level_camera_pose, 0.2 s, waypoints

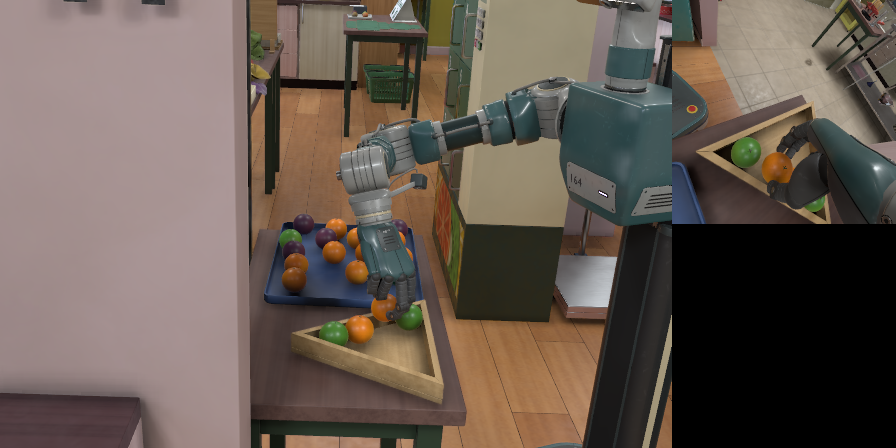R 104 581 1110, -10 98 19, 49 21 -84, 38, tips 15 19 125, 24 72 125, 6 72 125, -10 42 57, -22 41 51. Camera 1419, 1 37 93, 100 -3 0
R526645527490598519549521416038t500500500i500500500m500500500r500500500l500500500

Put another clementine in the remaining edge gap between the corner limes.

R526645528490598519550521416023t500511498i500495499m501496499r501500501
